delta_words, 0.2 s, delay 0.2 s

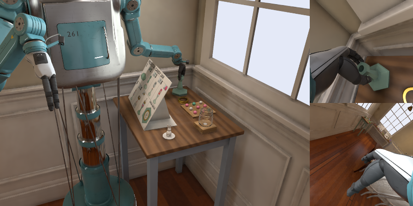R -312 347 706, 0 100 0, 46 0 -89, 96, tips 15 -12 123, 21 106 124, 4 106 125. L 185 645 1652, 1 100 -1, -38 -1 -92, 53, tips 15 -12 124, 21 -80 125, 4 -81 126. Base. Camera 1559, 0 46 89, 100 -1 0

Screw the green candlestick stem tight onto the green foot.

R right 0 L left 1 away 3 ccw 49 tipleft 1 close 2t500497500i500501500m500502500 B500500500
